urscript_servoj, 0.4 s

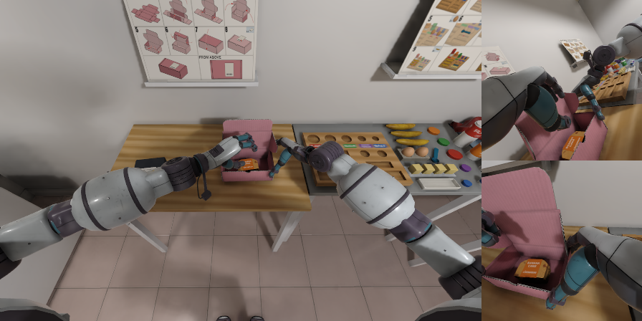R joints 30 43 -36 106 48 -44 49, 648 -126 65, -1 61 -79, 100 0 -1, 119, tips 22 -16 151, 31 129 154, 6 127 155. L joints 44 49 -63 118 -5 -11 58, 584 -21 171, 42 -57 -71, -46 54 -71, 50, tips 22 -23 153, 30 -93 155, 6 -93 155. Torso joints 547. Base. Head 0 52. Camera 132 0 719, 62 0 -79, 0 -100 0
servoj([0.5277, 0.7519, -0.6255, 1.8459, 0.8457, -0.7596, 0.8520]) # right
rq_move(0) # right
set_thumb([0.022, -0.016, 0.151]) # right
set_index([0.031, 0.129, 0.154]) # right
set_middle([0.006, 0.127, 0.155]) # right
servoj([0.7667, 0.8559, -1.1018, 2.0634, -0.0877, -0.1913, 1.0065]) # left
rq_move(149) # left
set_thumb([0.022, -0.023, 0.153]) # left
set_index([0.030, -0.093, 0.155]) # left
set_middle([0.006, -0.093, 0.155]) # left
set_torso([0.547])
set_base([0.000, 0.000, 0.0000])
set_head([0.0005, 0.9074])

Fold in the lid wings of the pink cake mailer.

servoj([0.5227, 0.7516, -0.6264, 1.8434, 0.8420, -0.7454, 0.8433]) # right
rq_move(22) # right
set_thumb([0.018, 0.010, 0.156]) # right
set_index([0.031, 0.114, 0.158]) # right
set_middle([0.005, 0.114, 0.156]) # right
servoj([1.1276, 0.8387, -1.4376, 1.9839, -0.0402, -0.1068, 0.8745]) # left
set_head([-0.0016, 0.9075])
